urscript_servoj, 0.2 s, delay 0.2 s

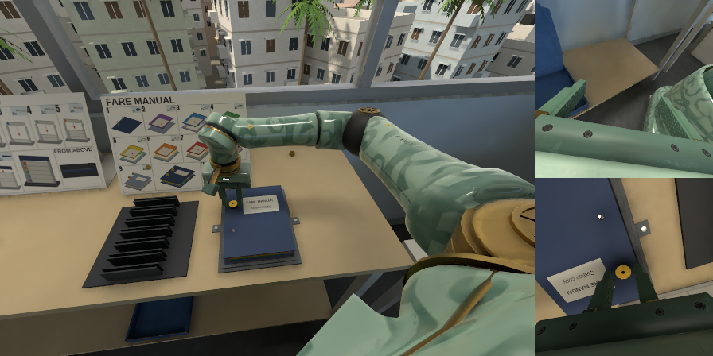R joints 87 41 -83 99 -135 108 -119, 514 -196 869, 1 1 -100, 62 79 1, 31. L joints 4 38 -19 73 131 -71 88, 361 246 615, 21 -85 -48, -97 -25 2, 110. Torso joints 264. Base. Head -37 43. Camera 163 -50 1303, 58 -44 -69, -61 -80 0
servoj([1.5202, 0.7206, -1.4539, 1.7353, -2.3548, 1.8807, -2.0694]) # right
rq_move(183) # right
servoj([0.0695, 0.6555, -0.3380, 1.2715, 2.2888, -1.2408, 1.5368]) # left
rq_move(0) # left
set_torso([0.264])
set_base([0.000, 0.000, 0.0000])
set_head([-0.6514, 0.7577])

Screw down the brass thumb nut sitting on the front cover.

servoj([1.5015, 0.7169, -1.4619, 1.7207, -2.3626, 1.8636, -2.0600]) # right
rq_move(211) # right
servoj([0.0706, 0.6553, -0.3387, 1.2712, 2.2882, -1.2407, 1.5380]) # left
